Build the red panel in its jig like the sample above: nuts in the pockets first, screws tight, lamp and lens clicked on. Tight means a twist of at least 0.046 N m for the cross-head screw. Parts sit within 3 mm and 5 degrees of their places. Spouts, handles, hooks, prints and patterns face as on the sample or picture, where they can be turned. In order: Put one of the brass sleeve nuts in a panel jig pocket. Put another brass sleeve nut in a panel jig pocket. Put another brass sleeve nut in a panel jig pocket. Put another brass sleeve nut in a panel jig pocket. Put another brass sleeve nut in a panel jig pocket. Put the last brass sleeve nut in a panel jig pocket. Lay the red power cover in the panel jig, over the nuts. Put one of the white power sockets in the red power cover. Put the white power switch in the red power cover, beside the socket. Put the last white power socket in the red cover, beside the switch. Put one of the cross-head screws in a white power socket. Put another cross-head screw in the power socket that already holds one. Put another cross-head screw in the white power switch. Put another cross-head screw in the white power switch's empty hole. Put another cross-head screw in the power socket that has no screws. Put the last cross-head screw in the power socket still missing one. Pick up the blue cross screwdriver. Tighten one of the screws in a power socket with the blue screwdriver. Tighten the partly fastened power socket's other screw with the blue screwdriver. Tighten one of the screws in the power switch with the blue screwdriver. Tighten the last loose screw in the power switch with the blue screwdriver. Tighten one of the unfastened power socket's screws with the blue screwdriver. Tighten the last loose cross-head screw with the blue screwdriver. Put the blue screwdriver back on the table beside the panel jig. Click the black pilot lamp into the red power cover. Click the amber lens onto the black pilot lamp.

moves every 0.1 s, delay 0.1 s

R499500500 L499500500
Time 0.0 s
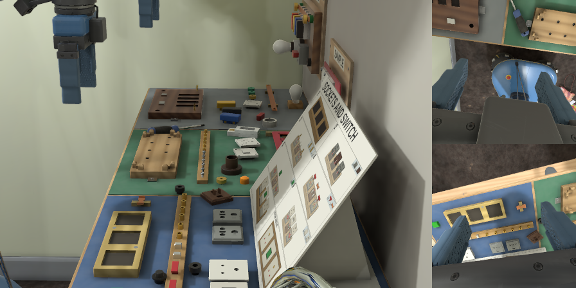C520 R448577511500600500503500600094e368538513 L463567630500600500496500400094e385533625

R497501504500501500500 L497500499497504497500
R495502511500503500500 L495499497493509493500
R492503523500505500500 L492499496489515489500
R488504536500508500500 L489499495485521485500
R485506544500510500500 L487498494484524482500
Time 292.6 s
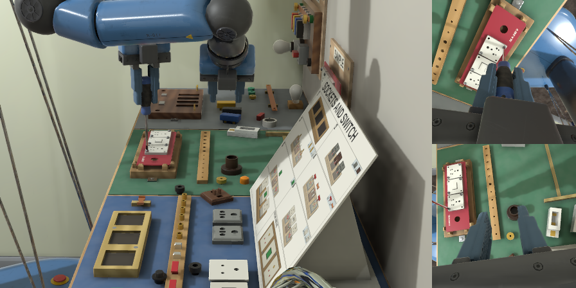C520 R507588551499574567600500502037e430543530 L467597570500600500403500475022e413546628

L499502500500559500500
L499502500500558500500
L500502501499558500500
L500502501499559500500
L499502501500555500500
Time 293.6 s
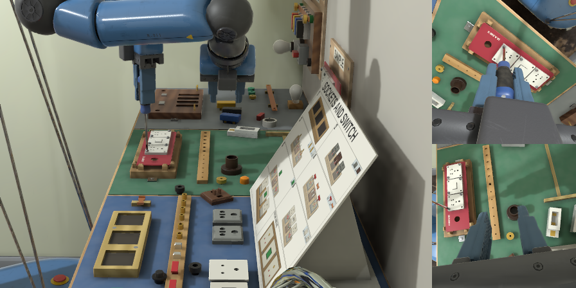C520 R508588551498574567600500502037e430543530 L466596570500600500447500585022e412546629

L500498499500442500500
L500500500500442500500
L501500500500442500500
L501500500500442500500
L501500500500442500500
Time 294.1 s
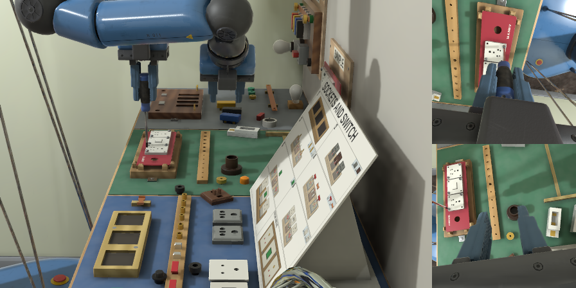C520 R507588551499574567600500502037e430543530 L467595570500600500400500490022e413546628

L500500500500442500500
L500500501500441500500
L500500501500442500500
L500500501500442500500
L500499500500442500500
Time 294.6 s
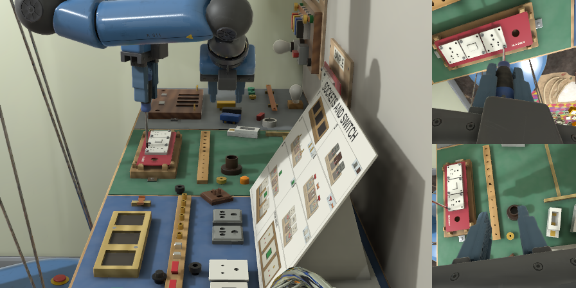C520 R507588551499574567600500502037e430543530 L467596570500600500465500406022e413546628

L500499501500441500500
L500500501500441500500
L499500501500442500500
L499500500500442500500
L499500500500442500500
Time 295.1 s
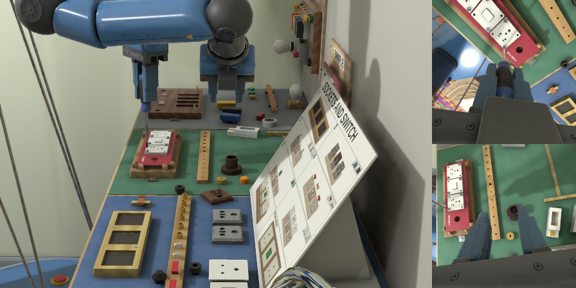C520 R507588551499574567600500502037e430543530 L467596571500600500569501428022e413546628

L499500500500442500500
L499500500500441499500
L500500500500441499500
L500500500500446500500
L499500500500467500500
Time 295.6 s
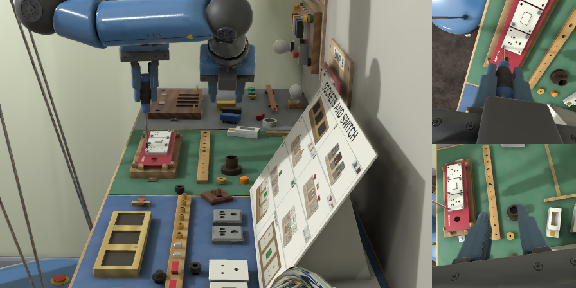C520 R507588551499574567600500502037e430543530 L467596570500600500595500531022e412546629

L499499500500488500500
hold
hold
L500504500500501500500
L500507500500506500500
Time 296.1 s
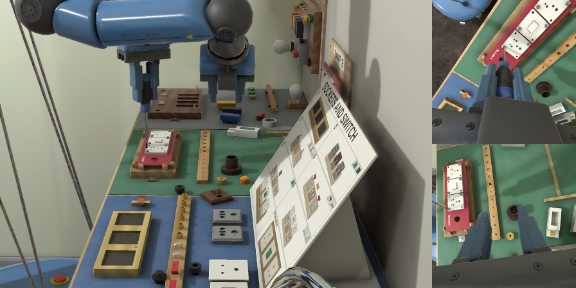C520 R507588551499574567600500502037e430543530 L466596570500600500587500549022e412546629

L500504500500526500500
L500503501500547500500
L500502501500557500500
L501502500500559500500
L501502500500559500500
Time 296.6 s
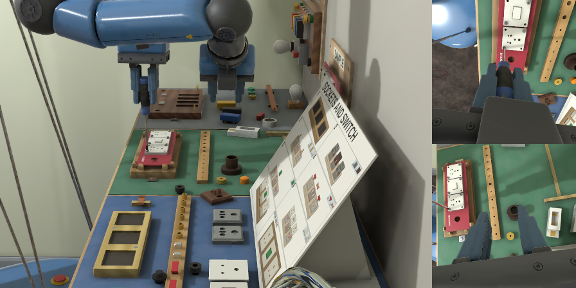C520 R507588551499574567600500502037e430543530 L467597570500600500598500479022e412546629

L500502500500558500500
L500502500500558500500
L500502500500559500500
L500502500500559500500
L500502500500559500500
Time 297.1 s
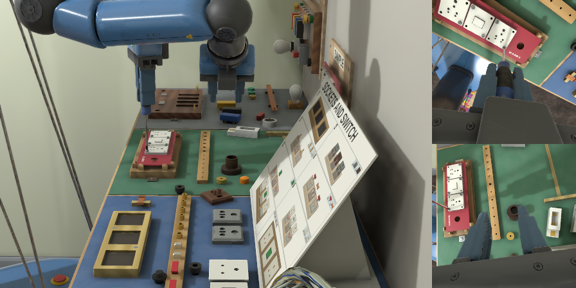C520 R507588551499574567600500502037e430543530 L467597570500600500524500403022e413546628

L500502500500559500500
L500502500500558500500
L500502500500558500500
L500502500500559500500
L500502500500559500500
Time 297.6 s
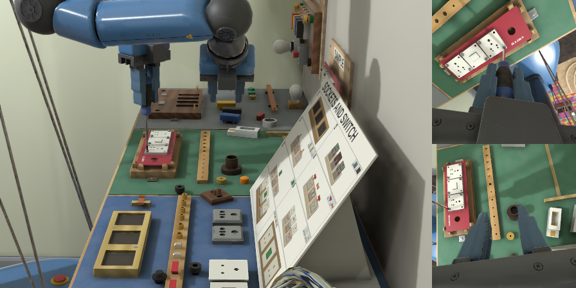C520 R507588551499574567600500502037e430543530 L467597570500600500423500436022e413546628

L500502500500559499500
L499502500500559499500
L499502500500558499500
L499502500500558500500
L500502500500559500500
